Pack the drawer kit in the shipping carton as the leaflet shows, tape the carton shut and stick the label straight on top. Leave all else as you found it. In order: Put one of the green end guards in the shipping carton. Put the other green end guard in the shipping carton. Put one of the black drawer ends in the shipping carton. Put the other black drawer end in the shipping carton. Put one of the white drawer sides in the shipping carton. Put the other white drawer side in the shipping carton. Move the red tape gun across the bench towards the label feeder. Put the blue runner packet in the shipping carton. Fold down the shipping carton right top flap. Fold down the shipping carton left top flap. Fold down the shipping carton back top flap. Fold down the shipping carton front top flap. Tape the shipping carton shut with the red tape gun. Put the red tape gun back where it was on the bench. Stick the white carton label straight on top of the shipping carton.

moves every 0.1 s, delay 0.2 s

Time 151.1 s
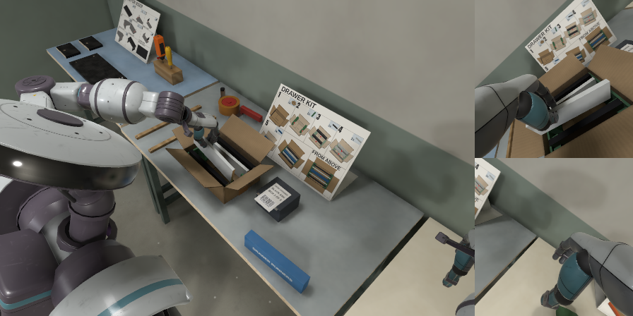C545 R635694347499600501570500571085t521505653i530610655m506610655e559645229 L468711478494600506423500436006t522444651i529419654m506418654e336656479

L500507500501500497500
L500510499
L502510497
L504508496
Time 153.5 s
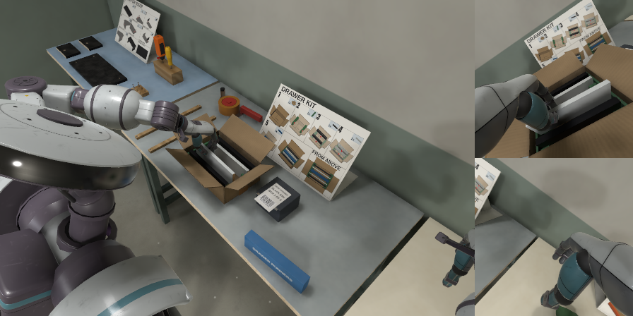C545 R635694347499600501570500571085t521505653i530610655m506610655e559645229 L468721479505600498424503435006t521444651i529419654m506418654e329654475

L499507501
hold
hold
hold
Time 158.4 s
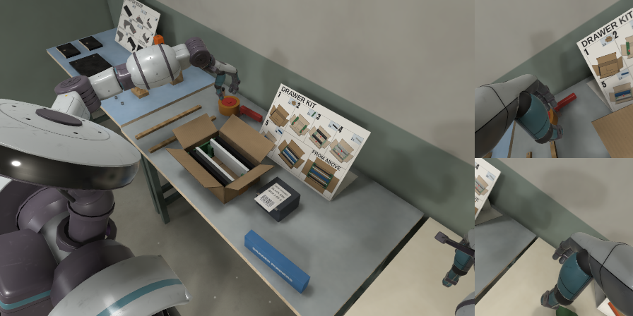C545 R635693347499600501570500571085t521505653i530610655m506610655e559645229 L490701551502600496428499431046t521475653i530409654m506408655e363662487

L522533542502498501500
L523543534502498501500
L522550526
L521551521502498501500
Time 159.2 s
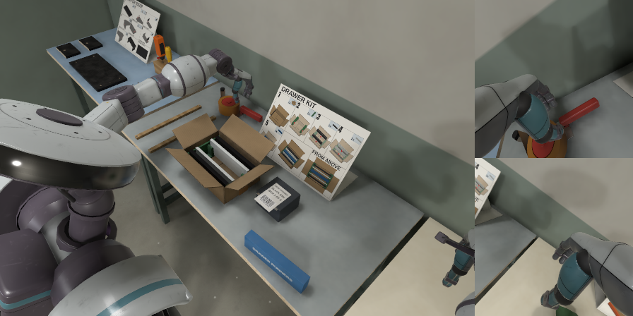C545 R635694347499600501570500571085t521505653i530610655m506610655e559645229 L507729578500600497430498428046t521475653i530409654m506408655e399671488

hold
L499500500
L500501500501500500500
hold
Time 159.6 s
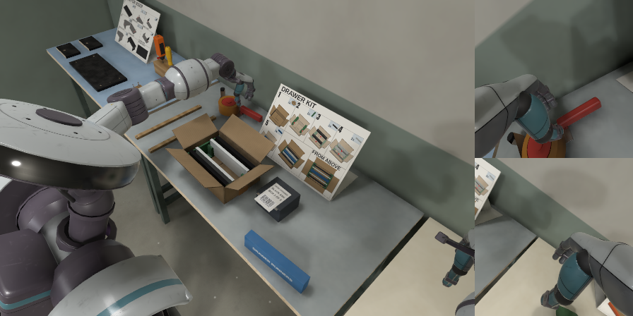C545 R635693347499600501570500571085t521505653i530610655m506610655e559645229 L508732579500600498430499428046t521475653i530409654m506408655e403673487

hold
L502508498t500497500i500503500m500504500e499500499
L503516495501500500500t500496500i500505500m500505500
L503523495t500496500
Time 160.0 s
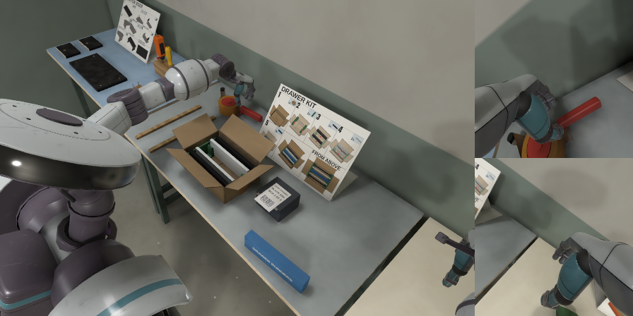C545 R635694347499600501570500571085t521505653i530610655m506610655e559645229 L508732579500600499430499428046t521475653i530409654m506409655e402673487

L502523498501500500500t500494499i500504499m500502499
L501522500t500501500i500501500m500501500
L500519500t500499500i500501500
L499511500t501493499i500505500m500503500
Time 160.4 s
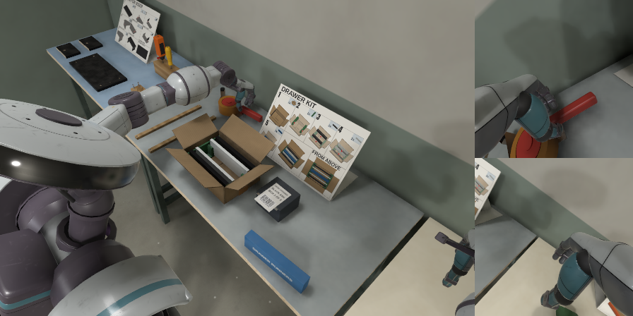C545 R635694347499600501570500571085t521505653i530610655m506610655e559645229 L509741577500600500430500428035t521469653i530415654m506414654e403676486

Lt500499500i500500501m500501500
L500500500t500502500i500498500m500499500
Lt499504501
hold
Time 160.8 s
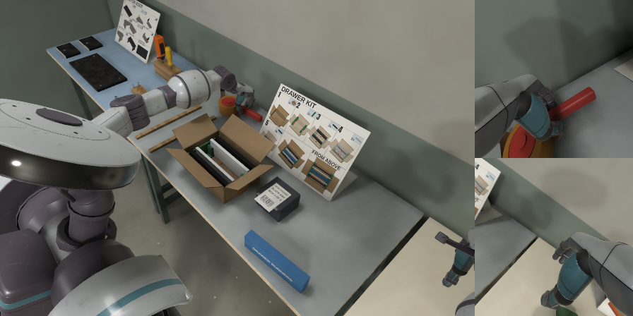C545 R635693347499600501570500571085t521505653i530610655m506610655e559645229 L509745577500600500431500428031t522467653i530416655m506415654e404678485

hold
hold
hold
L499501500
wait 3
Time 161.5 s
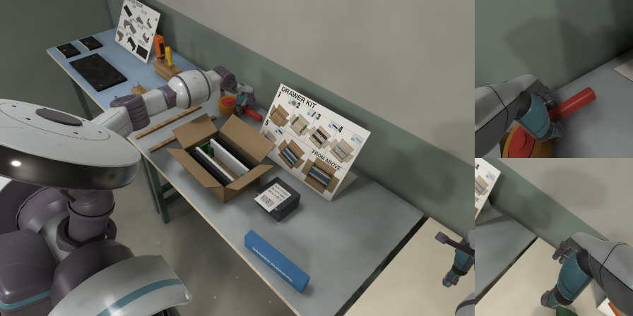C545 R635693347499600501570500571085t521505653i530610655m506610655e559645229 L509745577500600500431500428036t521470653i530414654m506413654e404678485

Lt500497500m500502500
Lt500494500i500504500m500505500
Lt500494500
Lt500495500i500504500m500505500
Lt500496500i500504500m500505500
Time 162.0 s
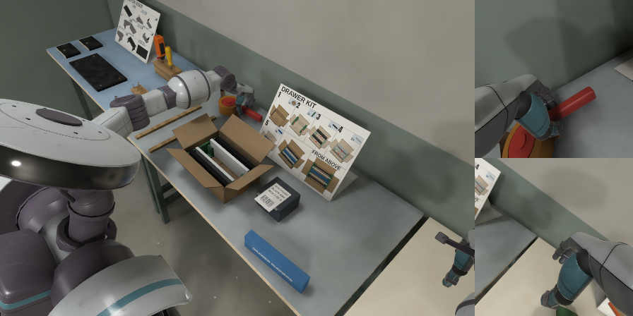C545 R635694347499600501570500571085t521505653i530610655m506610655e559645229 L509745577500600500431500428030t521466653i530416654m506417655e403678485

Lt500496500i500504500m500505500
Lt500496500i500504500m500505500
Lt500501500i500504501m499500500
Lt500499499i500499500m500501499
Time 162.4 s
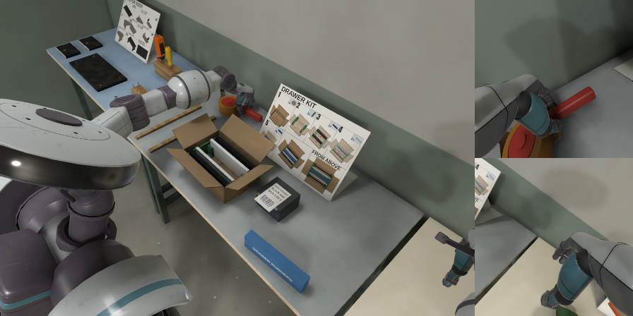C545 R635694347499600501570500571085t521505653i530610655m506610655e559645229 L509745577500600500431500428020t521462654i530421654m506422655e403678485

L500500500t501485496i500507498m500505498
Lt503471490i500515494m501510496
Lt504463485i499522491m501513495
L501498500i499522491m500514494
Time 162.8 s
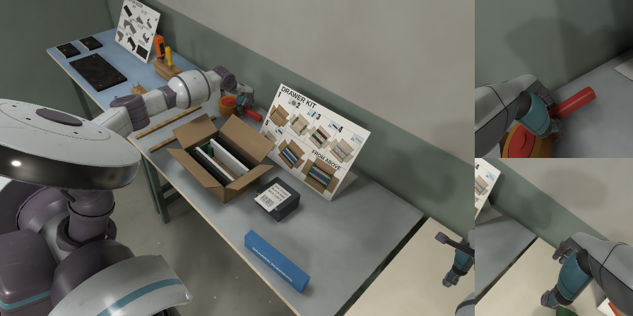C545 R635694347499600501570500571085t521505653i530610655m506610655e559645229 L509745577500600500430500428018t521460653i530423654m506422655e403678485

L502491501497498497500
L503483502494495493500
L504475504491493489500
L504472504490492487500
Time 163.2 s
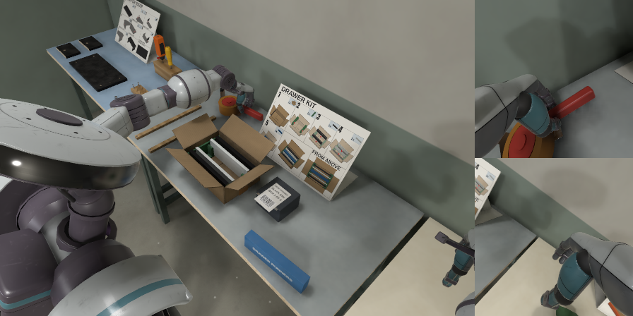C545 R635694347499600501570500571085t521505653i530610655m506610655e559645229 L510744577503600497432500427016t521459653i529423654m505423654e404678485

L502469505489491485500
L499470506489490485500
L497471507489490485500e489495502
L497472506490491485500
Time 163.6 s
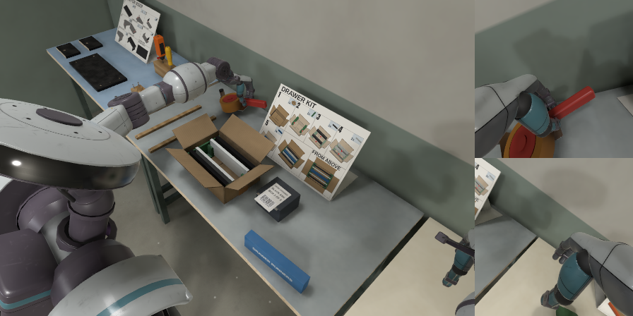C545 R635693347499600501570500571085t521505653i530610655m506610655e559645229 L512734578519597486439501421016t521460653i529424654m505423654e403676486

L494474507491491484500
L491476507491491483500
L489477507492491483500
L488478506492491483500
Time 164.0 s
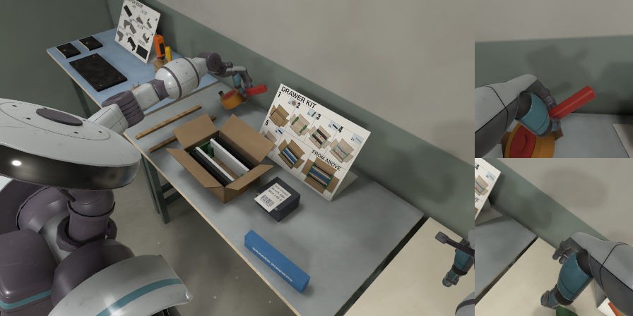C545 R635694347499600501570500571085t521505653i530610655m506610655e559645229 L511722581545586476452501412016t521460653i529424654m505423654e398676487

L485480506493491483500
L483483505493491483500
L481484504494491483500
L481483503495492483500
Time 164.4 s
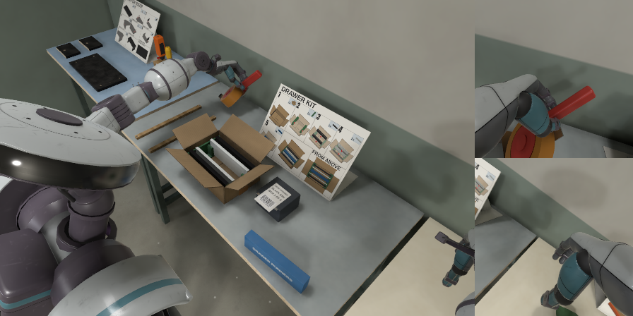C545 R635694347499600501570500571085t521505653i530610655m506610655e559645229 L507713584567570475464501407016t520460653i529424654m505423654e388679486

L481475497496493486500e465503495
L484464490497495490500e462493497
L486452482498497494500e460482500
L488448476
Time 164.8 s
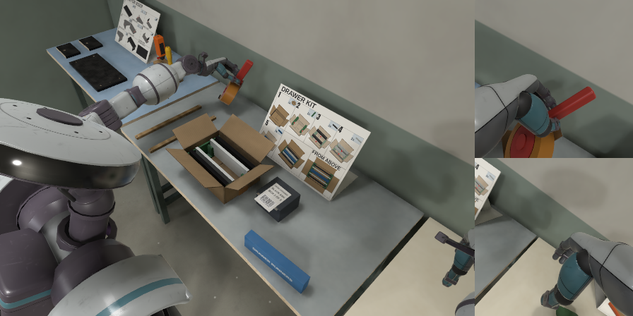C545 R635694347499600501570500571085t521505653i530610655m506610655e559645229 L500704585582553479475501403016t520460653i529424654m505423654e376684483

L492447470499501500500
L497450466500502501500
L505458460500504501500
L512465455500506500500
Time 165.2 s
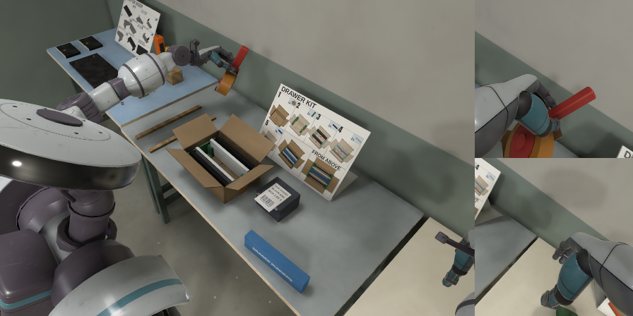C545 R635693347499600501570500571085t521505653i530610655m506610655e559645229 L496684575585549480476500403016t520460653i529424654m505423654e361676483

L518473450499507500500e490487500
L520477449499507501500
L521478448500507501500
L522479448500507501500
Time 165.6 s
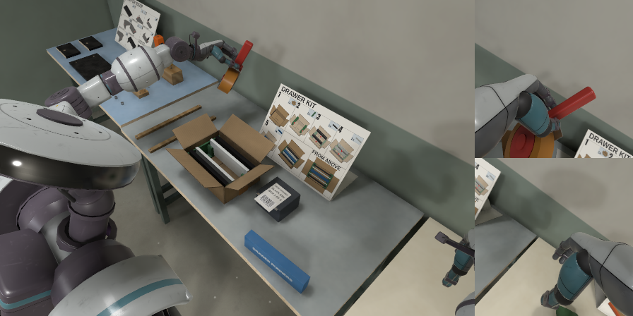C545 R635694347499600501570500571085t521505653i530610655m506610655e559645229 L501671557583549474470500405016t520460653i529424654m505423654e353670483

L523481448500507501500
L524484448500507501500
L525488447500507500500e509500503
L526491447499507500500e511502503
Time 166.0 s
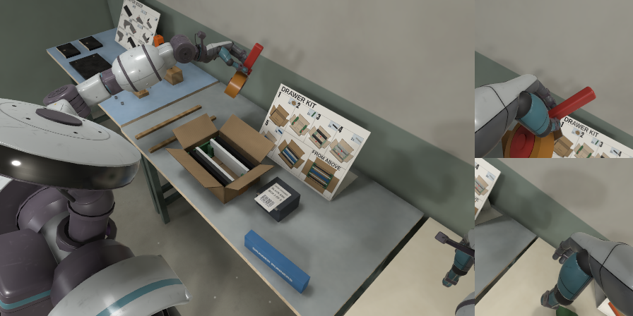C545 R635694347499600501570500571085t521505653i530610655m506610655e559645229 L509663535580551467462501408016t520460653i529424654m505423654e353668483

L527495447499507500500e515505503
L528498447500506501500e518508503
L529501448500506501500e521509504
L530502448500506501500e524510504
